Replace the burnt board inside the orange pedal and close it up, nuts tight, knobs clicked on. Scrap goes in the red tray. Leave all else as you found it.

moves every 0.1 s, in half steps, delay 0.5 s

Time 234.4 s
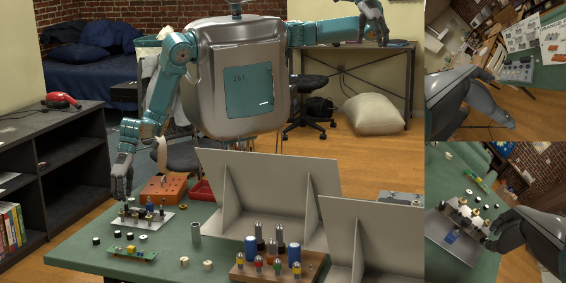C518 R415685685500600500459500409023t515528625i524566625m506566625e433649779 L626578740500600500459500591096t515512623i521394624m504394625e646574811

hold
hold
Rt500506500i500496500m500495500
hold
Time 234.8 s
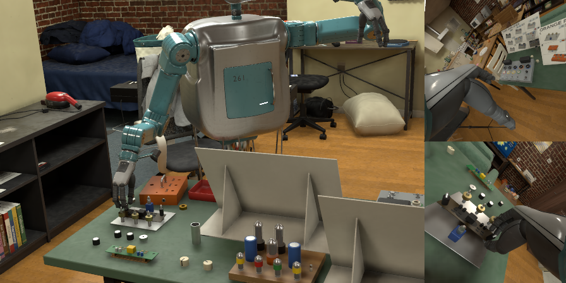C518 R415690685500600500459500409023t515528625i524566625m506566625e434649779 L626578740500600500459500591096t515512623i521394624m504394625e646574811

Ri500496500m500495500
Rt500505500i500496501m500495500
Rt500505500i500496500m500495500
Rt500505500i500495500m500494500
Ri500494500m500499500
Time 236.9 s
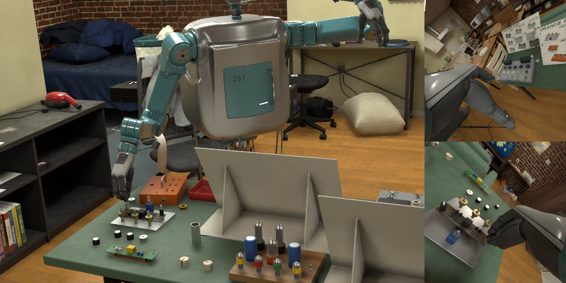C518 R415680685500600500459500409004t516538625i524557625m507556626e431648778 L626578740500600500459500591096t515512623i521394624m504394625e646574811

hold
R492488485
R484476466500498500500
R473480440
R465494422
R459498412t500510497m499494498
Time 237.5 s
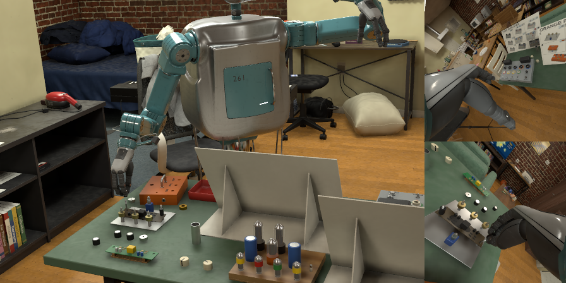C518 R415679685500600500459500409004t516538625i524557625m507556626e431648778 L626578740500600500459500591096t515512623i521394624m504394625e646574811

R459502412
R465518422m500494497
R471538436
R483558461
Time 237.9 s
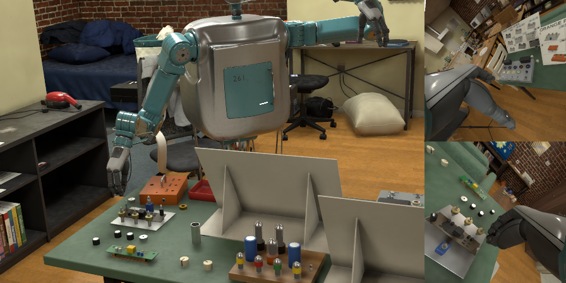C518 R411675676500600500459500409004t516538625i524557625m507556626e426646765 L626578740500600500459500591096t515512623i521394624m504394625e646574811

R492570485
R499570497
R502560501
R502544501
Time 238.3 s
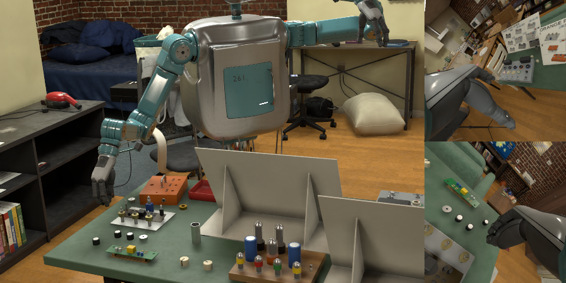C518 R403678658500600501459501409003t516538625i524557625m506556626e424642749 L626578740500600500459500591096t515512623i521394624m504394625e646574811

R502528501
R500512500500498500500
R500504500
hold
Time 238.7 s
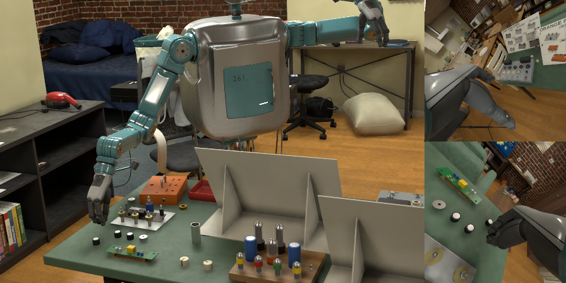C518 R401692655500600501459501409003t516538625i524557625m507556626e426643747 L626578740500600500459500591096t515512623i521394624m504394625e646574811

hold
hold
Rt499508497i500497499m499496498
R499502502500498500500t500503499i500499499m500499499
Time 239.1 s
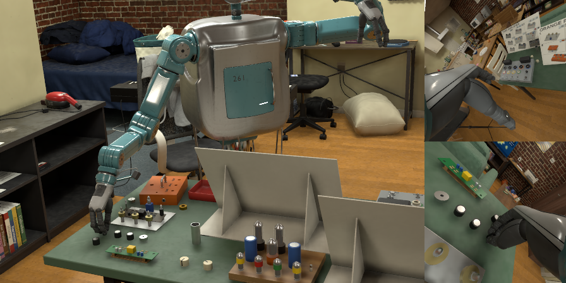C518 R401696655500600500460500408003t516538625i524557625m507556626e427643747 L626578740500600500459500591096t515512623i521394624m504394625e646574811

R500500500500500500500t500499500i500501500m500501500
Rt500498500
R500496500t500498500i500502500m500502500
R500490500t500498500i500503500m500503500
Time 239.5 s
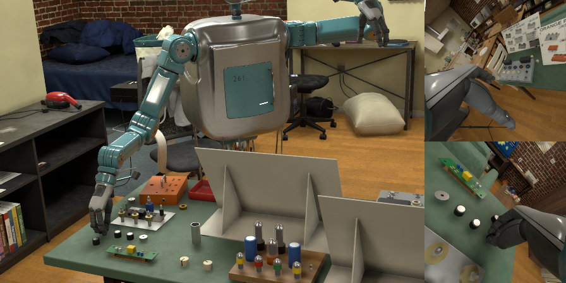C518 R401697655500600500460500408004t516538625i524557625m507556626e427643747 L626578740500600500459500591096t515512623i521394624m504394625e646574811

R500480500t500494500i500506500m500506500
R498472499t499492500i500508500m500508500
R500470500i500505500
R500466500
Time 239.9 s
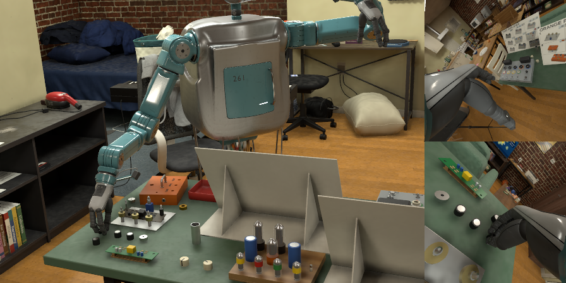C518 R401696655500600500460500408007t516536625i524558625m507557626e427644747 L626578740500600500459500591096t515512623i521394624m504394625e646574811

R500448500
R505430503
R529434514t500500499
R557452524
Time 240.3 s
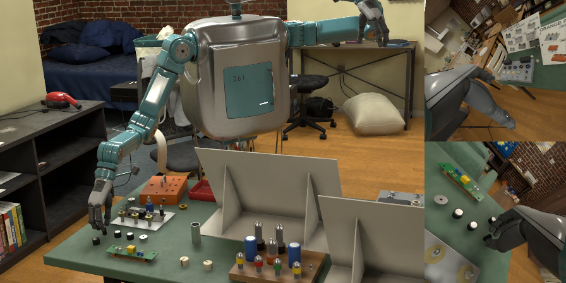C518 R401692655500600500460500408020t516530625i524565625m507564626e426643748 L626578740500600500459500591096t515512623i521394624m504394625e646574811

R578476533
R589492537500502500500
R594500540
R593500542
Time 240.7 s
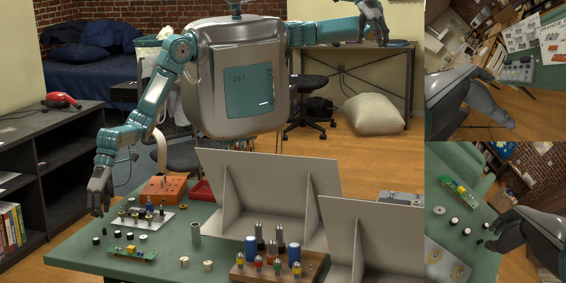C518 R404678656500600500460500408024t515527625i524566625m507566626e424642749 L626578740500600500459500591096t515512623i521394624m504394625e646574811

R590502540
R586500535
R567500527
R544500519
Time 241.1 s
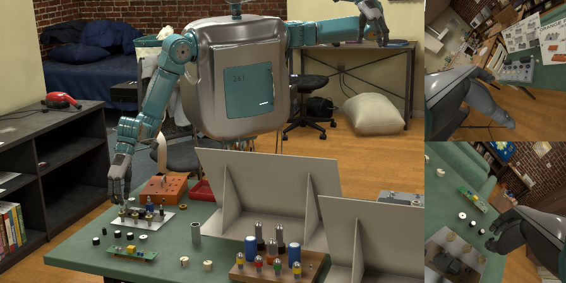C518 R422675664499600499459499409024t515527624i524566625m507566626e431648756 L626578740500600500459500591096t515512623i521394624m504394625e646574811

R522502510
R508502502501500498500
R500500500
hold
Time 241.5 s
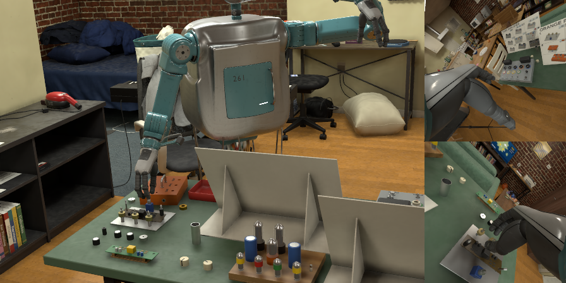C518 R438675671499600499459499409024t515527624i524566625m507566626e438651761 L626578740500600500459500591096t515512623i521394624m504394625e646574811

hold
hold
hold
R504518497
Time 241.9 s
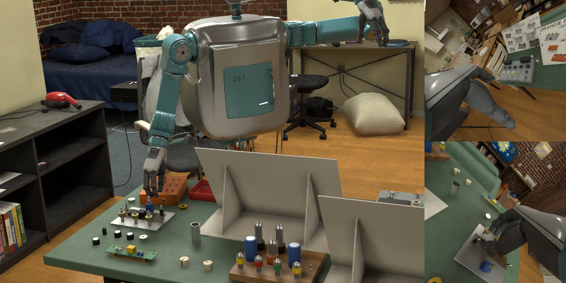C518 R443675673500600500459500409024t515527624i524566625m507566626e441652763 L626578740500600500459500591096t515512623i521394624m504394625e646574811

R509536496
R512546495
R511548497
R508542498e498500508
R505532498e486496504
R501526498e485496503
